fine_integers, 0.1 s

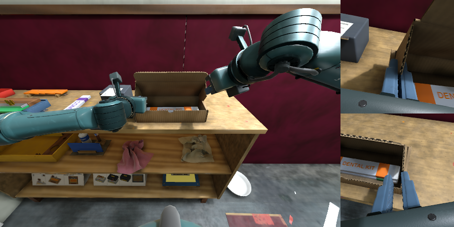R 468 -136 152, 75 16 -65, 34 -93 16, 14. L 538 132 83, 96 -4 -29, -5 -100 -4, 2. Base. Head 0 34. Camera 117 0 297, 83 0 -56, 0 -100 0
46766,-13586,15206,-27832,-6034,-13200,1408,53759,13241,8291,25171,-927,18774,203,0,0,0,-6,6001

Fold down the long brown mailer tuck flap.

46283,-11203,17387,-27450,-8363,-12568,1408,53773,13282,8184,25163,-886,18715,0,19,4,0,-8,6000
